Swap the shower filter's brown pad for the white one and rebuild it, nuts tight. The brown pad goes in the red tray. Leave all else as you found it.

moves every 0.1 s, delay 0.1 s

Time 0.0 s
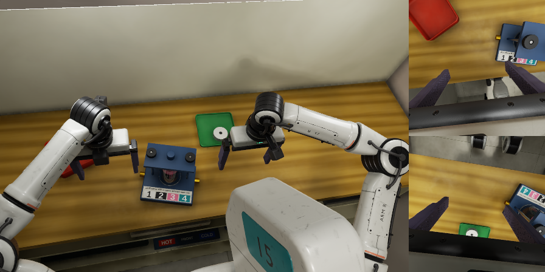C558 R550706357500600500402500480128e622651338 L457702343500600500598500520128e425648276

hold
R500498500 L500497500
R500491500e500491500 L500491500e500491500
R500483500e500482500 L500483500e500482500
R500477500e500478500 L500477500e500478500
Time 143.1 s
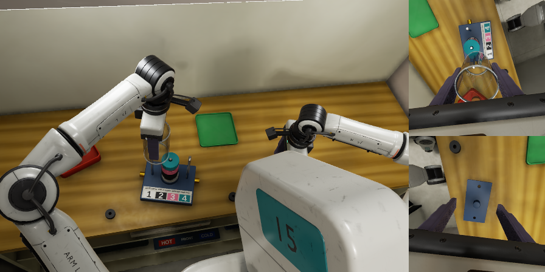C558 R584724362499600500508500600093e652650330 L492685358499600500493500400069e446623299

R511537501 L518516506
R505528500 L507519502
R502518499 L501517500
hold
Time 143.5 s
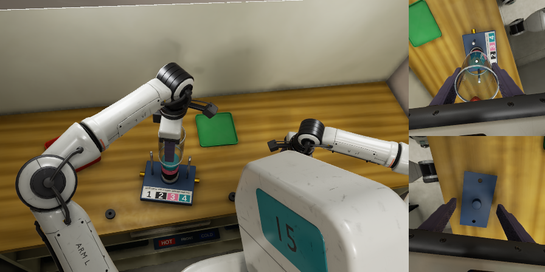C558 R587737362500600500508500600093e654655330 L497693359500600500493500400069e448625302

R500501500 L500501500
hold
L500500500
R500503500 L500502500
R500508500 L500507500
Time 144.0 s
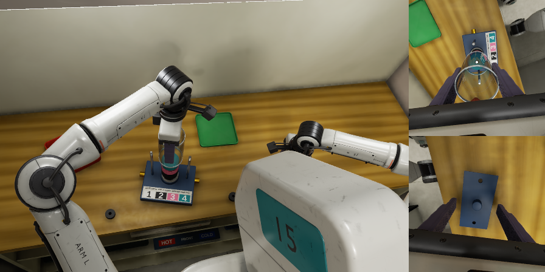C558 R587737362500600500508500600093e654655330 L497693359500600500493500400069e448625302

R500512500 L500511500
R499512500 L500512500
R500509500500500500497 L499515500
L500521500
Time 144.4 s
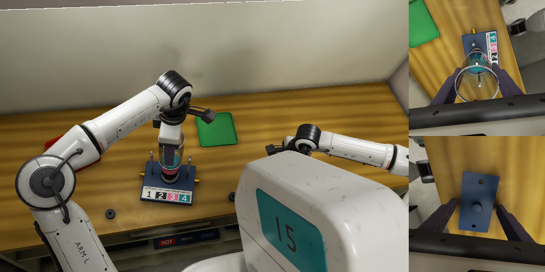C558 R587742362500600500508500600093e653657331 L497698359500600500493500400069e447627303

R500501500 L500528500
L500532500
L500533500
R500500500500500500497 L500533500
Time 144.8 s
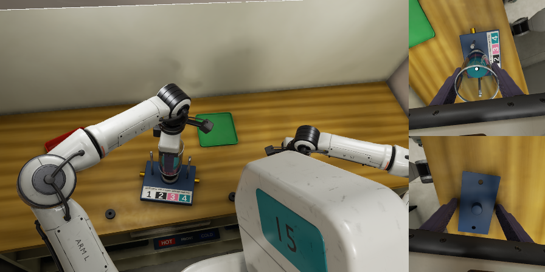C558 R587743362500600500508500600090e653657331 L497710359500600500493500400069e446633305

L500530500
R500500500500500500497 L500523500
L500517500
R500500500500500500497 L500512499
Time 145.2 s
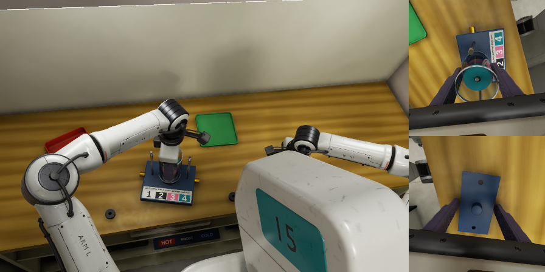C558 R587743362500600500508500600084e653657331 L497722359500600500493500400069e445637308

L500508500
R500500500500500500497 L500504500
hold
R500500500500500500497
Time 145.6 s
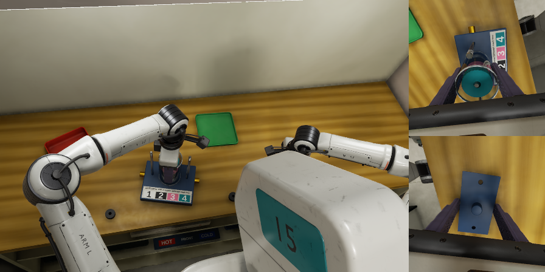C558 R587743362500600500508500600078e653657331 L497725359500600500493500400069e445638308

hold
R500500500500500500497 L500500500500500500517
hold
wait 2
R500500500500500500497
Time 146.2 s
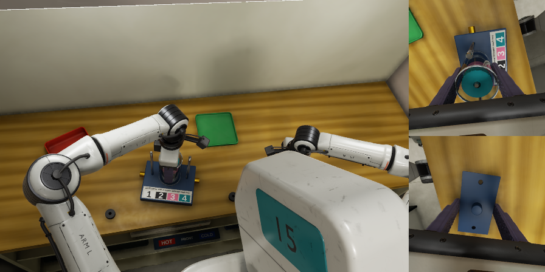C558 R587743362500600500508500600076e653657331 L497725359500600500493500400077e445638308

hold
R500495500 L500496500
R500486500e499491499 L500486500
R499473500 L500473500
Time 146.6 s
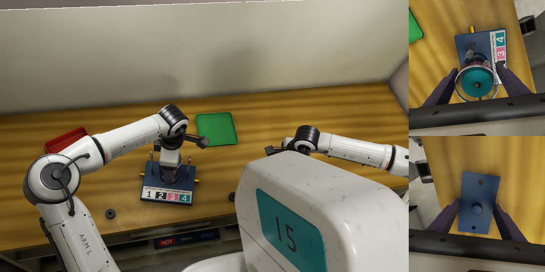C558 R587741362500600500508500600076e653656330 L497724359500600500493500400086e445637307

R498460500 L500462500
R494453500 L500457500e504481492
R485451499 L500456500e505481492
R476453499 L498461498499501500500e503485492
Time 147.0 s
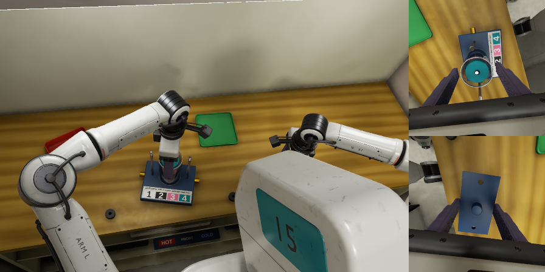C558 R585724362500600500508500600076e652649330 L497708359500600500493500400086e446630304

R468457498 L494473495
R463461498 L487484490500503500497
R460463498 L476493482500505500500
R458467497e461477510 L466499474500507500500
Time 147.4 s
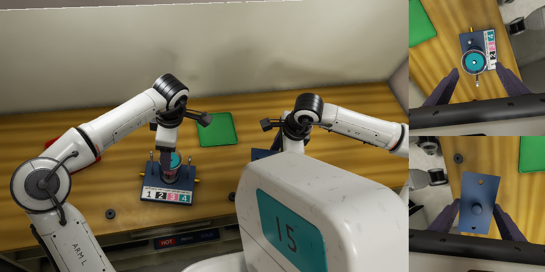C558 R571705362500600500508500600076e639639335 L493697356500600500490500401086e441627298

R454473497 L460501469500508500500
R451481497 L458500466499509500500
R448489497 L457500465499509500497
R446495497 L457503467499509501500
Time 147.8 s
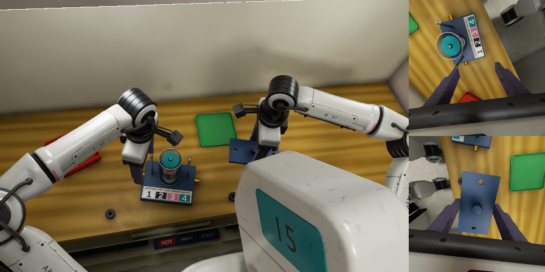C558 R550695361500600500508500600076e619633340 L475697343501600500477500403080e425631282

R446499497 L459508468499509501497
R446500497 L464517472499510500500e478520464
R446500497 L472528478499510500497
R446500497 L482539485500510501500
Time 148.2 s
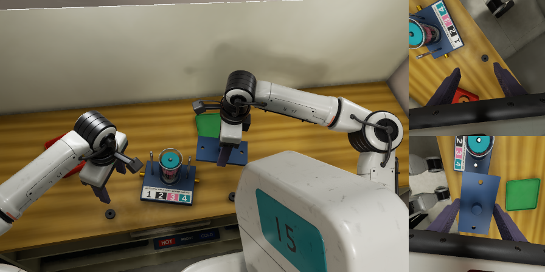C558 R526694360500600499508501600076e596633341 L458702330501600500464500407074e415640267

R447500497 L491548492500510501497
R450500498 L496552497500509500500
R457501499 L499551500500508500497e498513505
R468503499 L500544500500507500500
